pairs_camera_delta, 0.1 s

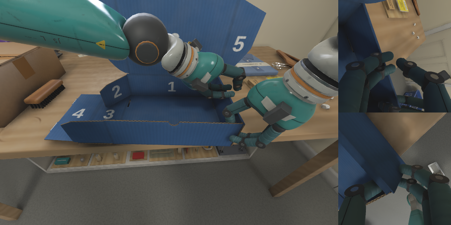R 148 46 306, -26 55 79, 73 65 -21, 0, tips 0 -6 141, 12 15 145, -12 7 143. L 155 -60 332, 82 22 53, 57 -29 -76, 1, tips 0 11 145, 12 -10 146, -12 -5 144. Base. Head 0 42. Camera 1039, 0 -74 -67

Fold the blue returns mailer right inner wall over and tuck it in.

R: position x=+0 y=+3 z=+3 rotation rx=+0.0 ry=-0.4 rz=+0.2 thumb thumb_x=+0 thumb_y=+19 thumb_z=-11 index index_x=+0 index_y=-21 index_z=-9 middle middle_x=+0 middle_y=-11 middle_z=-5 | L: position x=+0 y=+7 z=+4 rotation rx=-0.3 ry=-0.2 rz=+0.3 grip=+3 thumb thumb_x=+0 thumb_y=+0 thumb_z=+0 index index_x=+0 index_y=+0 index_z=+0 middle middle_x=+0 middle_y=-6 middle_z=+3 | base forward=+0 left=+0 turn_left=+0.0
